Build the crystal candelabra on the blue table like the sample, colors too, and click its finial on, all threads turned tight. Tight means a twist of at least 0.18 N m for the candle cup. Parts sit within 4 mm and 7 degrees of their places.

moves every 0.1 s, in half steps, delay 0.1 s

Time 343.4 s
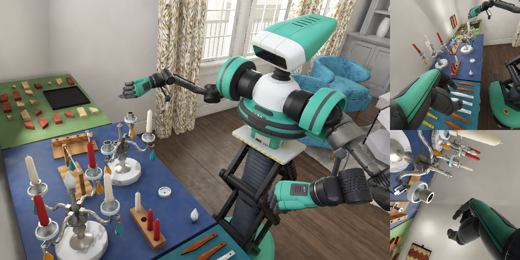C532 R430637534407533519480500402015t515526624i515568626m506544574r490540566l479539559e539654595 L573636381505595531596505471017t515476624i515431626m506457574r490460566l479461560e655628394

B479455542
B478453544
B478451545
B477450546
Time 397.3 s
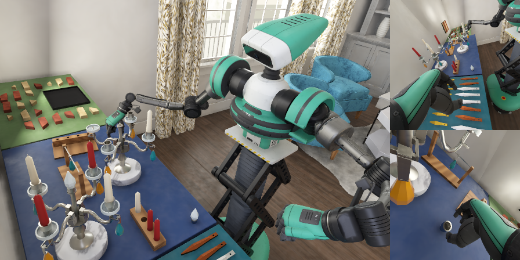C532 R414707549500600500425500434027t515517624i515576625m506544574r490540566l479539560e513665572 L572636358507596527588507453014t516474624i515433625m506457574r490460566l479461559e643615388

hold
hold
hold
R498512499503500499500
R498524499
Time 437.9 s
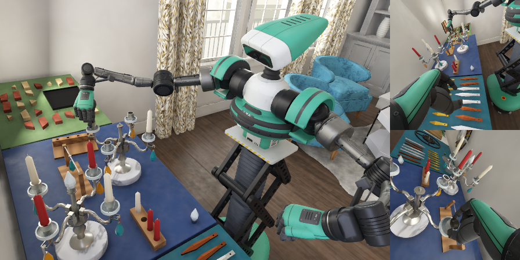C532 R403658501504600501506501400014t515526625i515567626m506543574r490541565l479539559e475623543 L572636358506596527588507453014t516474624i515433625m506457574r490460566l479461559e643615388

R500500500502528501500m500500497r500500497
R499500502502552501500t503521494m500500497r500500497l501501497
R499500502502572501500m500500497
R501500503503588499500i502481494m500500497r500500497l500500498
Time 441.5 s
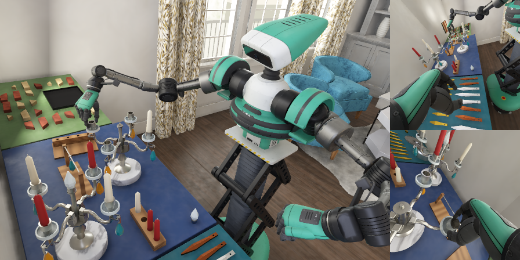C532 R404659501505600502470503405020t515522625i515571625m506543570r490541562l478539557e480636554 L572636358507596527588507453014t516474624i515433625m506457574r490460566l479461559e643615388

R500498500496434501500m500500502
R502500501498462499500m500500502r500500502l500500502
R502500501500484500500m500501502
Ri500499500r500499502
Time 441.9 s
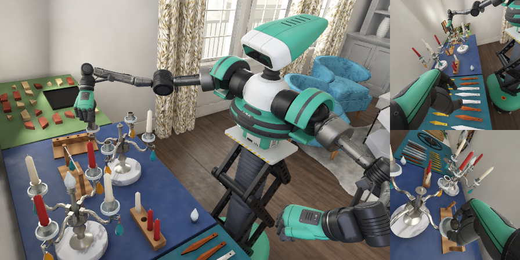C532 R404658501505600501510500400020t515522625i515572626m506542573r490541564l479539559e475622543 L572636358507596527588507453014t516474624i515433625m506457574r490460566l479461559e643615388

hold
Rm500501501
Rt500505500i500495500
R499500502502502501500t500506500i500494500
R497500501502504501500i500494500
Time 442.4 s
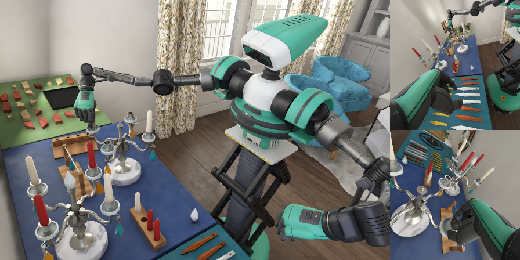C532 R404658501505600501510501401017t515524625i515569626m507543574r490540566l478539560e475622542 L572636358507596527588507453014t516474624i515433625m506457574r490460566l479461559e643615388

R497500501500506500500t500501500i500498500
R497500501500506500500t501508498i502491498m500500499r500500499l501500499
R497500501500506500500t502516495i503484495m500500497r500500497l501500497
R497500501502508501500t502521494i503479493
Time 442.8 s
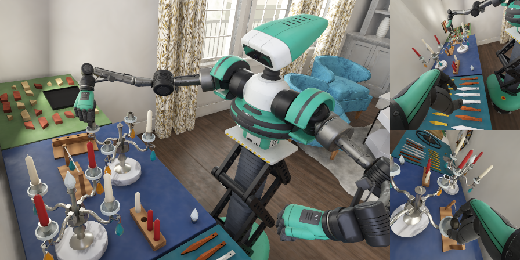C532 R404658501505600502506501400013t515527625i516567626m507544574r490540565l479539559e475622543 L572636358506596527588507453014t516474624i515433625m506457574r490460566l479461559e643615388

R499500502502516501500t501520494m500500497r500500497l501500497
R500498500502530501500t501520494m500500497r500500497l501500497
R499500502502554501500m500500497
R499500502502576501500m500500497r499500497l500500498
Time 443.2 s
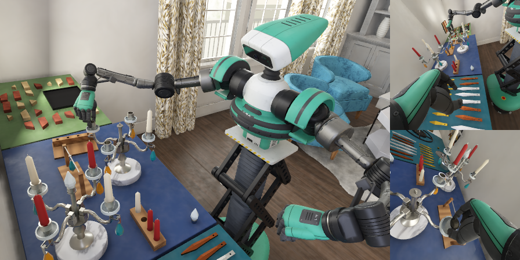C532 R404659501505600503491503400013t515527624i515566625m507544570r491540561l480539555e477627546 L572636358506596527588507453014t516474624i515433625m506457574r490460566l479461559e643615388

R499500502502590501500
R500498500504596501500m500500497r500501497l500501498
R500498500504598501500
R498498499504600501500m500500497r500501498
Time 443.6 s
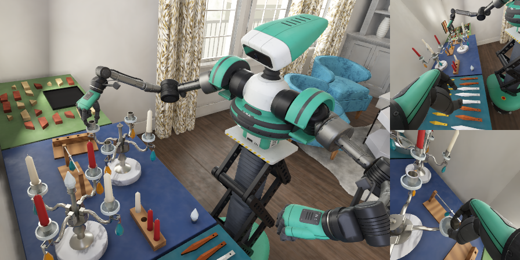C532 R404659501505600502435505424013t515527624i515566625m507544566r490541558l479540553e482639557 L572636358506596527588507453014t516474624i515433625m506457574r490460566l479461559e643615388

R498500499504600501500r499501499l500501499
R498498499504598501500
R500500500504598501500m500501498r500501499
R500500500504598501500
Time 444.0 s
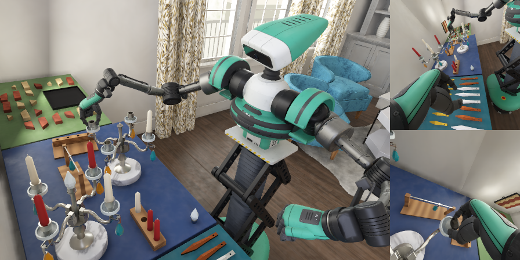C532 R404659501504600501402505481013t515527624i515566625m507544564r490542557l479541552e484642558 L572636358506596527588507453014t516474624i515433625m506457574r490460566l479461559e643615388

R500500500504600499500t503521494r500502499l500501499
R500498500504598499500
R500498500504590499500
R501500498504576499500
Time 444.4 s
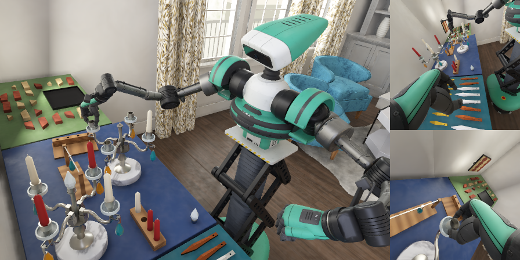C532 R403658502504600501411503546013t514527624i515566625m507545562r490543556l478542551e482642546 L572636358507596527588507453014t516474624i515433625m506457574r490460566l479461559e643615388

R501500498503556499500
R500498500503536499500
hold
R502498501502506501500
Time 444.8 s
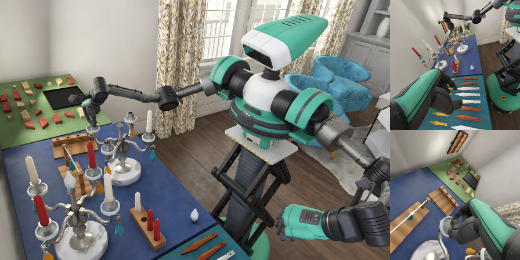C532 R403658502504600501433502574013t514527624i515566625m507545562r490543556l478542551e481638535 L572636358507596527588507453014t516474624i515433625m506457574r490460566l479461559e643615388

hold
R500500500500500500500
hold
hold
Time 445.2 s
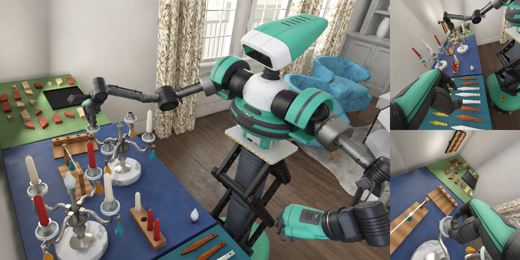C532 R403659502504600501433502575013t514527624i515566625m507545562r490543556l478542551e481637534 L572636358507596527588507453014t516474624i515433625m506457574r490460566l479461559e643615388

R500498500500492500500t503519494i502482494
R500498500500482500500t501508498i501492498
R500500500498460499500t500499500i501500500
R500500500496436499500i500501500
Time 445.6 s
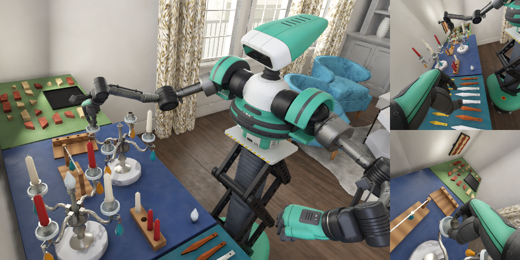C532 R403658501504600501427502569014t515526624i515566625m507545562r490543556l478542551e481638535 L572636358507596527588507453014t516474624i515433625m506457574r490460566l479461559e643615388

R499500502496410499500t499499500i500501500
R499500502496394499500t499498500i500502500e513516589
R500500500494384498500t499497500i500503500
R500498500494382498500t499497500
